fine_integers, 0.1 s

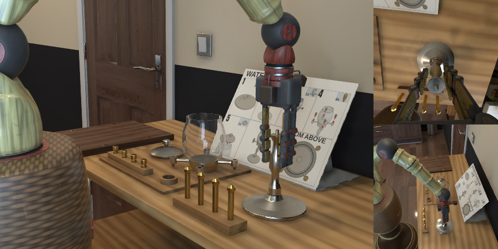R 619 4 129, 1 0 -100, 51 -86 1, 39. Camera 158 -968 446, 24 94 -23, 97 -25 0
61857,439,12866,30269,8274,121,3851

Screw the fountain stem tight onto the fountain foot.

61936,441,12903,27248,15598,110,3855
